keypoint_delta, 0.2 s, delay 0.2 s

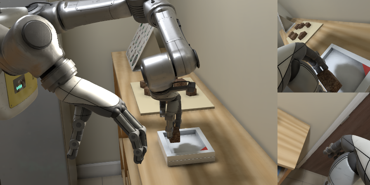R -80 338 739, 0 100 0, 99 0 -14, 104, tips 9 -10 133, 25 112 135, 7 113 135, -11 113 131. L 68 489 1197, -1 100 1, -24 1 -97, 48, tips 13 -17 134, 25 -82 135, 7 -82 135, -11 -46 60. Base. Camera 1427, -2 30 95, 100 6 0

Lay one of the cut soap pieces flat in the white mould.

R500500501 L502514484507500512499501484t500482497i499510498m500509497r500500500 B500500500
